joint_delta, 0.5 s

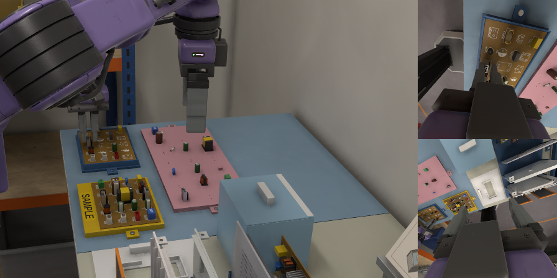R joints 154 54 49 114 90 112 -153, 413 -240 1115, 0 0 -100, -28 -96 0, 94. L joints 152 23 1 139 -55 -27 141, 337 266 849, 0 0 -100, 100 -10 0, 15. Torso joints 722. Base. Camera 106 -1045 1484, 35 83 -44, 93 -36 4

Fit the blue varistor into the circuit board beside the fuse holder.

L419454667367641391534508 B500500500
